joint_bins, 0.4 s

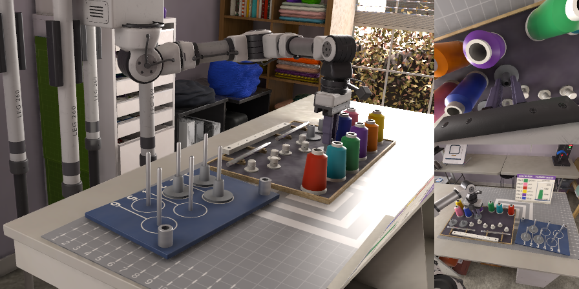R joints -63 96 83 94 84 96 148, 757 143 48, 1 0 -100, 0 -100 0, 18. Torso joints 639. Base. Camera 1244 -1022 436, -55 77 -32, 81 59 4

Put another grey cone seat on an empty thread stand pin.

129 131 125 128 125 131 127 0 128 128 128 128
